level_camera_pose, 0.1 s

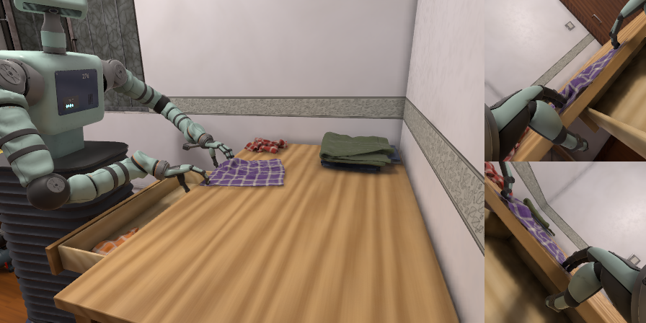R -158 390 935, 59 80 -7, 80 -60 -9, 58, tips 12 4 104, 18 75 105, 3 75 105. L -90 386 1163, 38 85 -37, -68 53 51, 70, tips 13 2 105, 18 -80 105, 4 -81 106. Base. Camera 1160, -1 31 95, 100 4 0
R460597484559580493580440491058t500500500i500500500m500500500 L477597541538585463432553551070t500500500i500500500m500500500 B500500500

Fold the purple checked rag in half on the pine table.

R460598484559581493580441491044t500501500i500496501m500496500 L477598541538585463432553551070i500500501
